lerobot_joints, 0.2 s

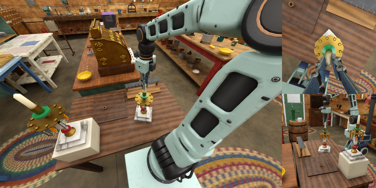R joints 83 17 91 113 -19 68 -22, 407 -24 1128, 1 0 -100, 61 -79 0, 17. Torso joints 387. Base. Camera -4 114 1523, 65 -18 -74, -27 -96 0
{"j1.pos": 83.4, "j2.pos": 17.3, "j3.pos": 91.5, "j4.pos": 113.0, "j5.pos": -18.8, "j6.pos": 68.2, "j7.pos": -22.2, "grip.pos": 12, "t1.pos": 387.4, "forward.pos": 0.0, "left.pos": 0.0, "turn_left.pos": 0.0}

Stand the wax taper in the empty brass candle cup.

{"j1.pos": 83.4, "j2.pos": 17.3, "j3.pos": 91.5, "j4.pos": 113.1, "j5.pos": -18.8, "j6.pos": 68.1, "j7.pos": -22.2, "grip.pos": 33, "t1.pos": 387.4, "forward.pos": 0.0, "left.pos": 0.0, "turn_left.pos": 0.0}
